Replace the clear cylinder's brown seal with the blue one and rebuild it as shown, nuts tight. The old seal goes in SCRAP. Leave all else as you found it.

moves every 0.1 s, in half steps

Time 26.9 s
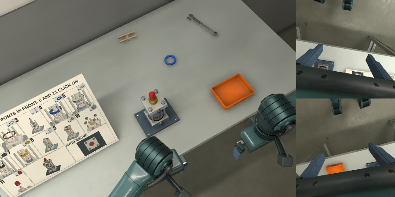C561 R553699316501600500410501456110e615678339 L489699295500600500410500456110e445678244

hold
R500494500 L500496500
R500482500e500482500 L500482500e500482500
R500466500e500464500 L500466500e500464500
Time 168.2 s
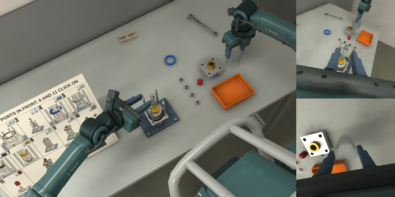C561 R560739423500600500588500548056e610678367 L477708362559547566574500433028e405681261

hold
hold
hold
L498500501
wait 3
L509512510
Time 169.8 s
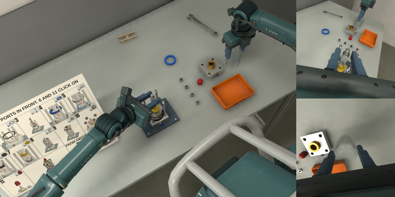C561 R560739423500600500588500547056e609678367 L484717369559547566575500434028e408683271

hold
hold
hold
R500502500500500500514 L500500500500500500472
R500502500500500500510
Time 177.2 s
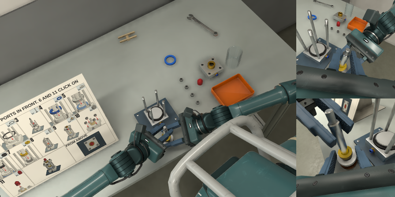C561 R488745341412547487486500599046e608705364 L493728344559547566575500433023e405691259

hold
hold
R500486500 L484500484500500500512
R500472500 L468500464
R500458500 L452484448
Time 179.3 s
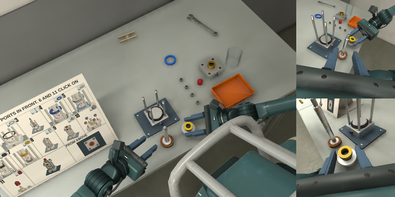C561 R508748351412547502502500600046e629701353 L479720330559547566575500434035e403679234

R503540501
R498522501
R498516501
R500510500
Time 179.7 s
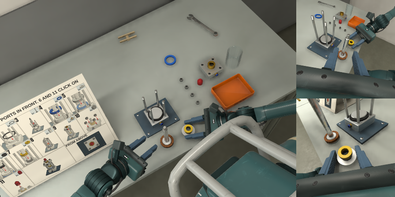C561 R508752351411546502503500600046e628705352 L479720330559547566575500434035e403679234

hold
hold
R500500500500500500500
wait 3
R500500500500500500514
R500500500500500500511
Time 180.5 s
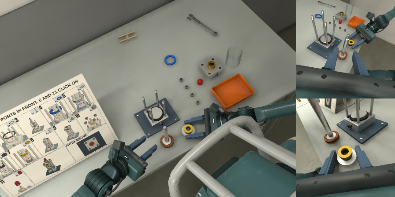C561 R508752351411546502503500600049e628705352 L479720330559547566575500434035e403679234

hold
hold
hold
hold
R500472500499500498500
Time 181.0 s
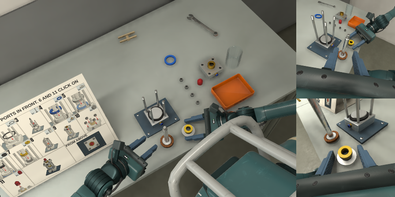C561 R508752351411546502503500600057e628705352 L479720330559547566575500434035e403679234

R495448497501500496500e504482505
R471448482502490480500e467488529
R448466462501478464500e420490559
R440482456502474460500
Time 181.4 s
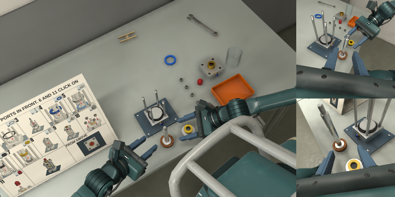C561 R501743346421561495493500600057e621702358 L479720330559547566575500434035e403679234

R451496463502480466500 L500500500
R474500479500488481500
R491498492
R500500500
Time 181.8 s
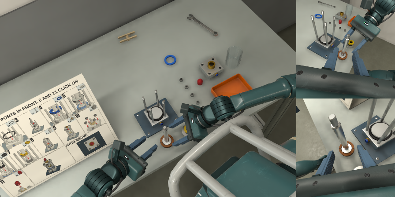C561 R496742343429570489485501599057e608701365 L479720330559547566575500434035e403679234

hold
hold
hold
R480520496500500500507
R460540494
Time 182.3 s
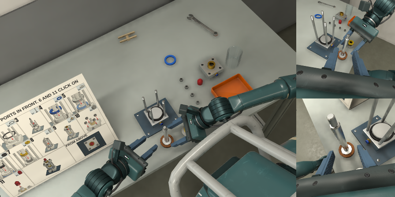C561 R493745342429570489485501599062e607702366 L479720330559547566575500434035e403679234

R458546492
R472536496
R487520498
hold
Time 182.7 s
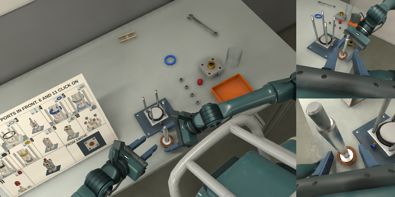C561 R488751341429570489485501599064e600708366 L479720330559547566575500434035e403679234

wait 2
R501498502
R501496502
hold
R500498500
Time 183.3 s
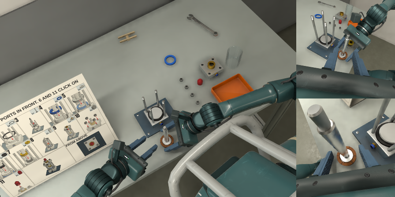C561 R488751342429569489486501599064e600707366 L479720330559547566575500434035e403679234

hold
hold
R500500500503500501460
R500500500503500501460
R500500500500500500460
